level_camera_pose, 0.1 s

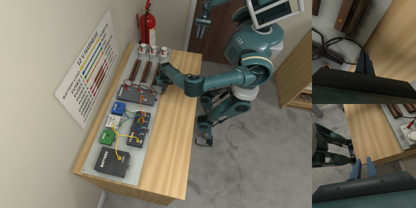R 332 873 1139, -17 78 -60, -95 2 30, 17. L 65 995 740, 0 100 0, 99 0 10, 3. Base. Camera 1019, 1 85 53, 100 -1 0
R583718535483578440405502530017 L516749435500600500599500510003 B500500500

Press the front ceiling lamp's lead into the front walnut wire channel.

L516749434500600500598500522000
